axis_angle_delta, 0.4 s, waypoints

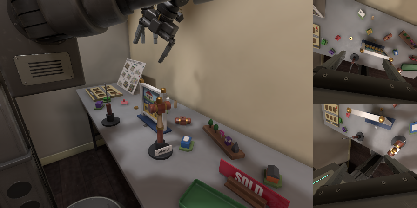R 375 -160 439, -17 53 -83, 40 -74 -55, 110. L 579 129 457, 0 0 -100, 0 -100 0, 110. Camera 15 -683 489, 55 74 -39, 80 -61 -3

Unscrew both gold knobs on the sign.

right position: -0.6 1.0 0.1; rotation: -0.78 -0.30 0.55 6.8
left position: 0.0 0.0 0.0
